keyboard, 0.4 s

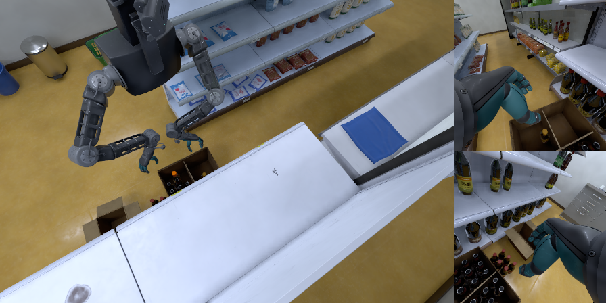R -405 1352 486, 12 99 -10, -62 -1 -79, 62, tips 15 9 124, 21 85 126, 4 85 125, -12 86 122. L -152 1429 649, 20 90 -40, -89 0 -45, 57, tips 15 -11 124, 21 -83 126, 4 -83 125, -12 -84 122. Base. Camera 2114, 4 91 40, 100 -4 0

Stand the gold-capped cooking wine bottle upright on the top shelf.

R> f23 x1 L> f23
